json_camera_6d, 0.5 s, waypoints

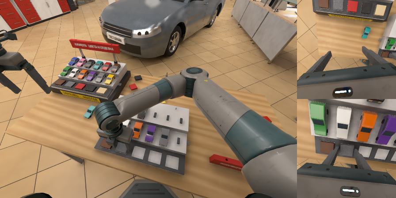R -126 224 548, -1 67 75, 97 20 -17, 64. L -518 -39 514, 0 66 75, 100 0 0, 128. Base. Head 0 48. Camera 597, 0 -67 -75
{"right": {"position": [-0.126, 0.224, 0.548], "rotation": [0.257, -0.719, 0.645, 0.966, 0.196, -0.166], "gripper": 0.064}, "left": {"position": [-0.518, -0.039, 0.514], "rotation": [0.001, -0.747, 0.665, 1.000, 0.000, 0.000], "gripper": 0.128}, "base": [0.000, 0.000, 0.000], "head": [0.001, 0.837]}

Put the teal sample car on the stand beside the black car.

{"right": {"position": [-0.102, 0.189, 0.518], "rotation": [0.305, -0.708, 0.637, 0.952, 0.232, -0.198], "gripper": 0.064}, "left": {"position": [-0.483, -0.021, 0.548], "rotation": [0.084, -0.744, 0.663, 0.996, 0.061, -0.058], "gripper": 0.076}, "base": [0.000, 0.000, 0.000], "head": [-0.002, 0.837]}
